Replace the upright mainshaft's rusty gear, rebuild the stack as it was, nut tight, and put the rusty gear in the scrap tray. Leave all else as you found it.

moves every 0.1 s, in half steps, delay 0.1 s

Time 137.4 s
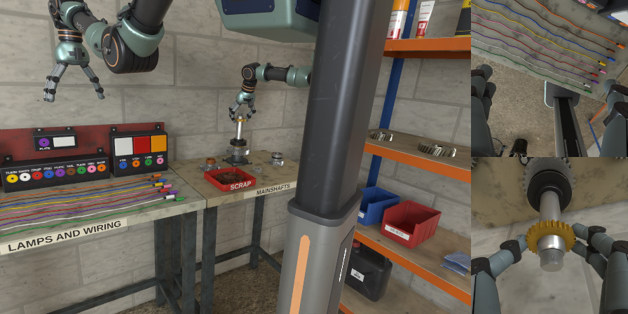C517 R508559588486592535407500463049t500468645i512533646m488534646e579501517 L384527465500600500560500580126t500575645i512426647m488426647e442495417

R501574497
R501566497
R503554496
R503536496
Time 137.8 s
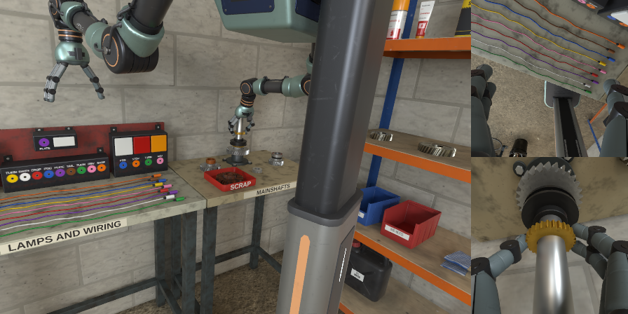C517 R508575588486593535407500463049t500468645i512533646m488534646e573507512 L384527465500600500560500580126t500575645i512426647m488426647e442495417

R501524497t500520495i500484497m500482497
R501512497t500507499i500494499m500494499
Rt500499500i500501500m500501500
Rt500498500i500502500m500502500
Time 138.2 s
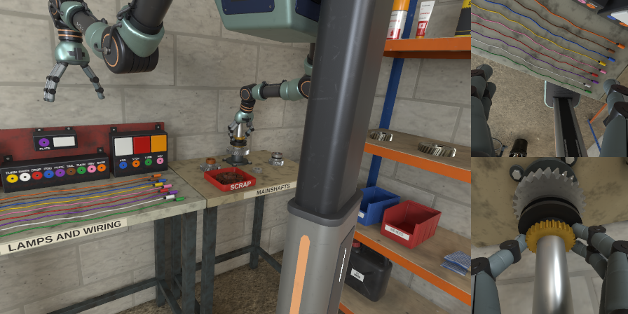C517 R508579588486592536407500463049t500467645i512533646m488534647e571508510 L384527465500600500560500580126t500575645i512426647m488426647e442495417

Rt500497500i500503500m500503500
Rt500496500i500504500m500504500
Rt500493500i500508501m500506500
R503500496t500495500i500509501m500504500
Ri500509501m500502500
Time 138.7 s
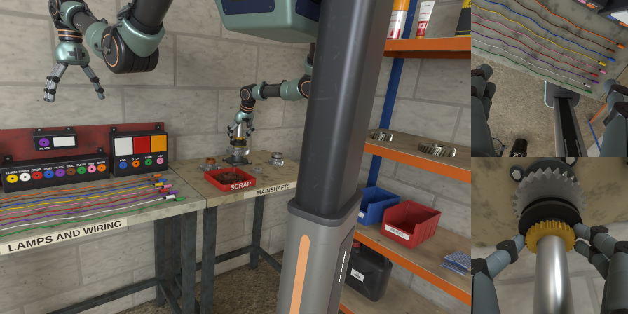C517 R508580588486592536407500463058t500462645i512535646m488539647e571508510 L384527465500600500560500580126t500575645i512426647m488426647e442495417

R501500497500500500500i500508501
Ri500508501
hold
Ri500502500
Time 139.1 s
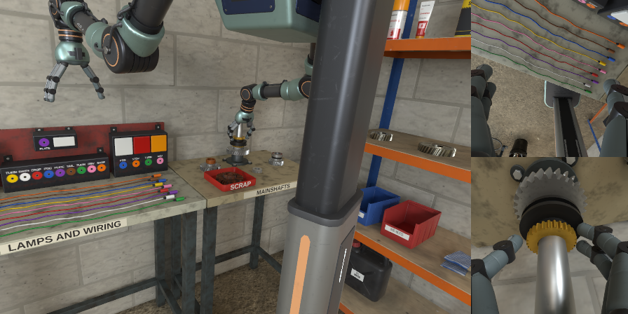C517 R509579588486592536407500463064t500459645i512540646m488541647e571508510 L384527465500600500560500580126t500575645i512426647m488426647e442495417

Ri500497499
Ri500495499
hold
Ri500498500
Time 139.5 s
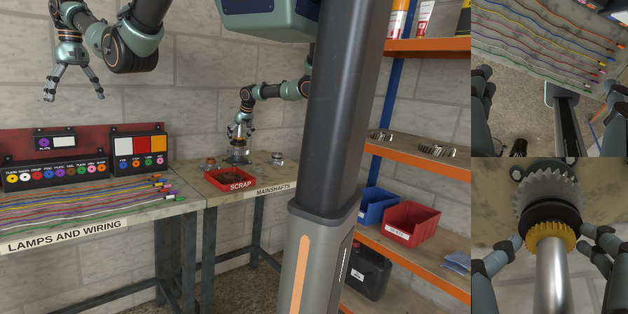C517 R508580588486592535407500463066t500459645i512543646m488541647e571508510 L384527465500600500560500580126t500575645i512426647m488426647e442495417

hold
R501496497
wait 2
R503484485t500496500i500504500m500504500
R506470469t500487500i500512500m500512500
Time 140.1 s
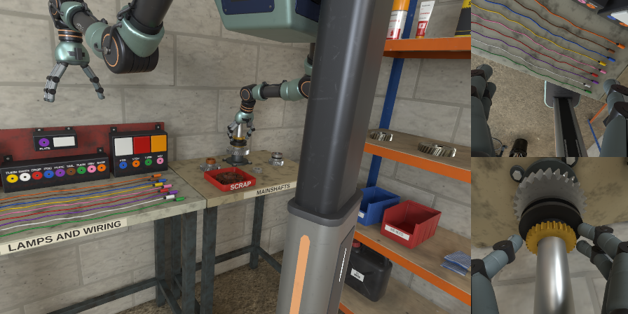C517 R509580588486592536407500463065t500459645i512541646m488541647e571508510 L384527465500600500560500580126t500575645i512426647m488426647e442495417

R503468451t500482500i500518500m500518500
R497474436t500485500i500515500
R483496425498500501500t500491500m500509500
R469518417496500500500
